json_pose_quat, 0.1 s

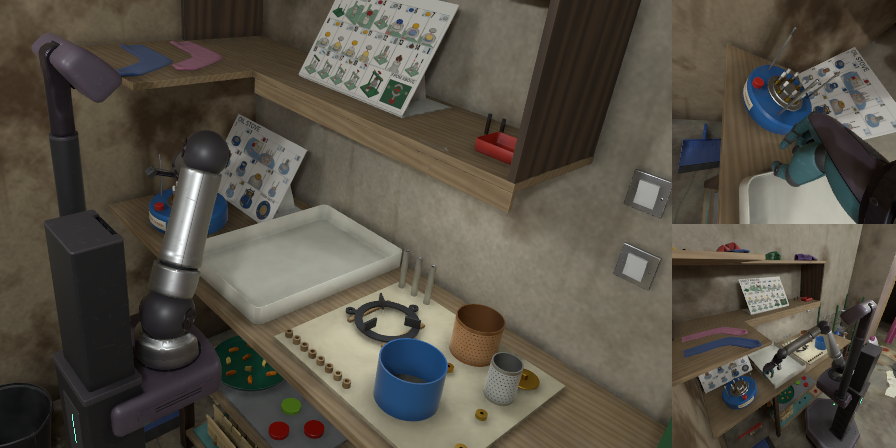R 371 472 148, 0 0 -100, 57 82 0, 11, tips 15 28 124, 15 65 126, 7 43 74, -10 40 66, -21 39 60. Base. Camera -424 -993 1008, 61 64 -46, 75 -66 9
{"arm": {"position": [0.371, 0.472, 0.148], "rotation": [0.000, 0.299, 0.954, -0.002], "gripper": 0.011, "thumb": [0.015, 0.028, 0.124], "index": [0.015, 0.065, 0.126], "middle": [0.007, 0.043, 0.074], "ring": [-0.010, 0.040, 0.066], "little": [-0.021, 0.039, 0.060]}, "base": [0.000, 0.000, 0.000]}

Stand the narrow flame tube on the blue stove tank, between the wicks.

{"arm": {"position": [0.382, 0.446, 0.162], "rotation": [0.000, 0.316, 0.949, -0.003], "gripper": 0.025, "thumb": [0.015, 0.019, 0.124], "index": [0.015, 0.075, 0.126], "ring": [-0.010, 0.040, 0.065]}}
